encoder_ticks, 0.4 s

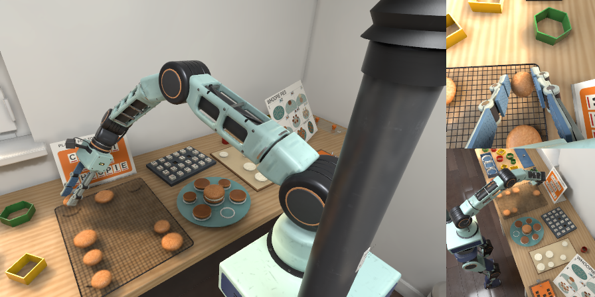R joints -12 64 7 63 43 48 64, 653 353 77, 3 63 -78, 97 17 18, 38. Torso joints 425. Base. Camera -157 360 647, 69 -53 -50, -59 -80 3
1907,2776,2129,2769,2535,2595,2771,38,425,0,0,2048

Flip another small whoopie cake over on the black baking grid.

1731,2719,1976,2778,2372,2550,2870,35,425,0,0,2048
